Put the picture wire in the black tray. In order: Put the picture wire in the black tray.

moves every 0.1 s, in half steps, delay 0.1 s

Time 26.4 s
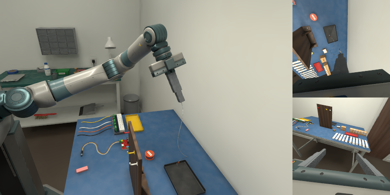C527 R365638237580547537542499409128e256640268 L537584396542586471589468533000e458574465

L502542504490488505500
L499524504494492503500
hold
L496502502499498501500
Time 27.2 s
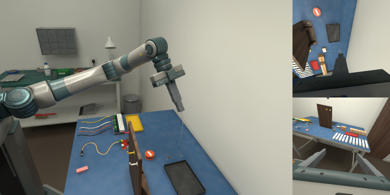C527 R365638237580547537542499409128e256640268 L538593397541586469586474543000e456576470

hold
hold
hold
hold
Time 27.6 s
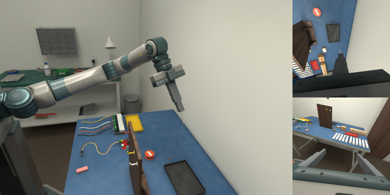C527 R365638237580547537542499409128e256640268 L538593397541586469586474543000e456576470

hold
hold
hold
hold
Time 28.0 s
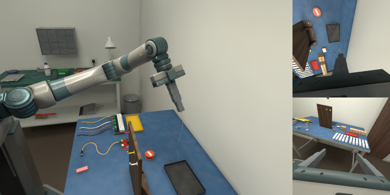C527 R365638237580547537542499409128e256640268 L538593397541586469586474543000e456576469

hold
hold
hold
hold
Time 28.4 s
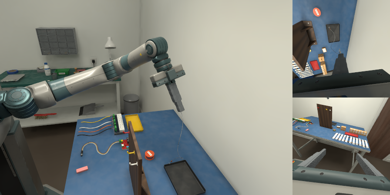C527 R365638237580547537542499409128e256640268 L538593397541586469586474543000e456576469

hold
hold
hold
hold
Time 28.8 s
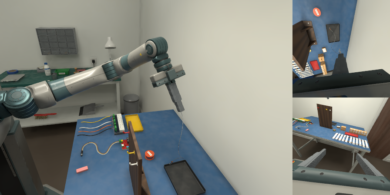C527 R365638237580547537542499409128e256640268 L538593397541586469586474543000e456576469

hold
hold
hold
hold
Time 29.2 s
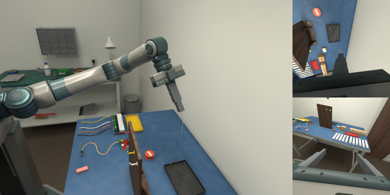C527 R365638237580547537542499409128e256640268 L538593397541586469586474543000e456576469

L497500497
L498506496
L498518490
L500528489
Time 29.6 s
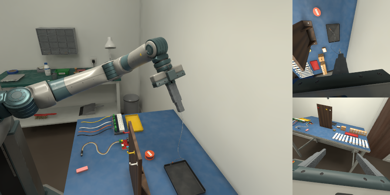C527 R365638237580547537542499409128e256640268 L538593397541586469586474543000e456576469

L504536487
L514544491500502500500
L535556497501504499500
L557568506501508499500
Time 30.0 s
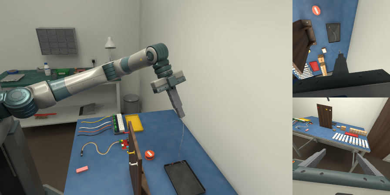C527 R365638237580547537542499409128e256640268 L539600394541586469586474543000e456577470

L577578517501510499500
L589584522501510496500
L594586527501510496500
L593586526503510494500
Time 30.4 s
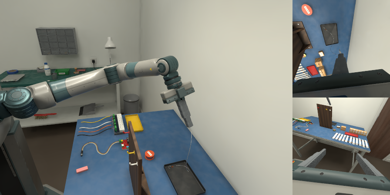C527 R365638237580547537542499409128e256640268 L551613396540586468589473538000e458580466

L582588527503512494500
L562594522504514493500
L528600517504518493500
L495604512505522491500
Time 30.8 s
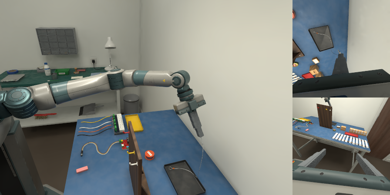C527 R365638237580547537542499409128e256640268 L564626399539585466590472532000e463585460

L466608507507526490500e483502533
L452608505507528490500e479502538
L451608503507532490500e483508530
L456604503507536490500
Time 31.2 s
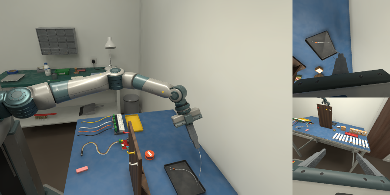C527 R365638237580547537542499409128e256640268 L563647401539584463592465517000e460585464

L462598500505540488500
L469590501507544487500
L475582501508546486500
L478572504508546486500
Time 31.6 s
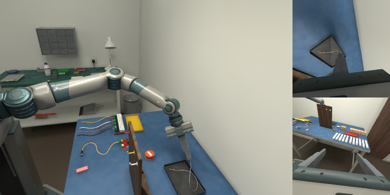C527 R365638237580547537542499409128e256640268 L557664401535583458591459495000e459587467

L482558505506544484500
L483544506506544484500
L488532508508544483500
L489526509506542484500
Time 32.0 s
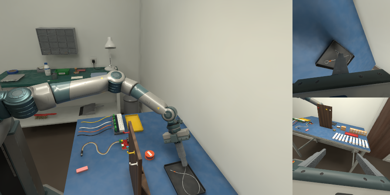C527 R366638237580547537542499409128e256640268 L554675401531583453584453473000e459591467

L490520507507534487500
L493514507504524490500
hold
hold
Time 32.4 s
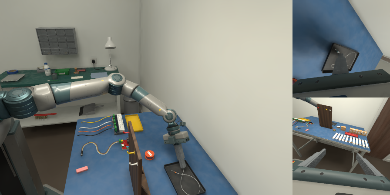C527 R365638237580547537542499409128e256640268 L552680403527582449570447452000e460594466

hold
hold
L498498496
L498498490
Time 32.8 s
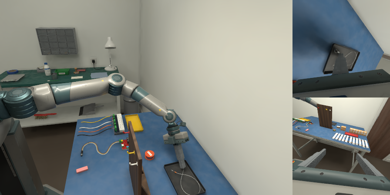C527 R365638237580547537542499409128e256640268 L552681403527582449568446450000e460595466

L498498485
L499498483
L498498487
hold
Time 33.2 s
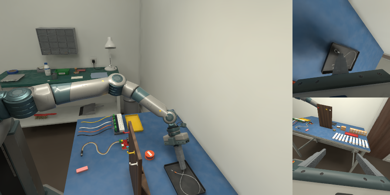C527 R365638237580547537542499409128e256640268 L552681401527582449568446450000e460595465

hold
hold
hold
hold
L497496500500500500513
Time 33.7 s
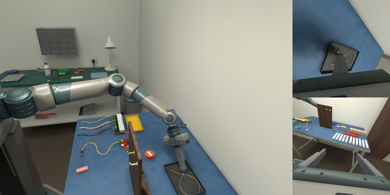C527 R365638237580547537542499409128e256640268 L552681400527582449568446450000e461595465

hold
hold
hold
L499494501
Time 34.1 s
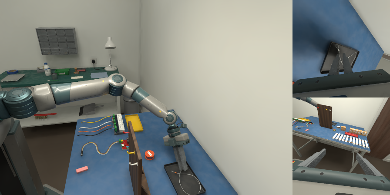C527 R365638237580547537542499409128e256640268 L552681400527582449568447450013e461595465

L499486501
L497474503500500500517e499500504
L496452504e495500512
L493428510500500500525
